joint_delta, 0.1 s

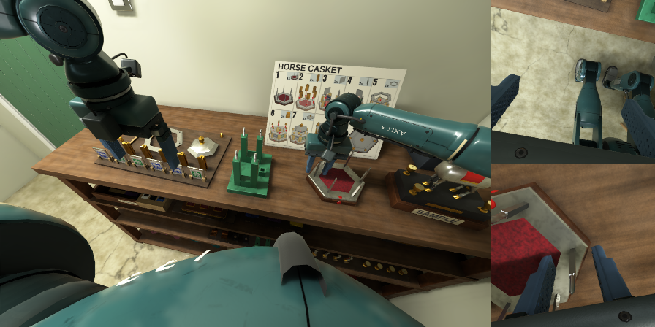R joints 84 27 -93 81 -94 84 -128, 519 -119 53, -1 0 -100, -5 100 0, 40. L joints -7 130 21 133 127 -71 47, 304 263 233, 1 0 -100, 0 -100 0, 110. Torso joints 371. Base. Head 13 47. Camera 107 18 478, 66 15 -73, 22 -98 0

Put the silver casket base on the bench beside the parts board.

R489499495497492488499500
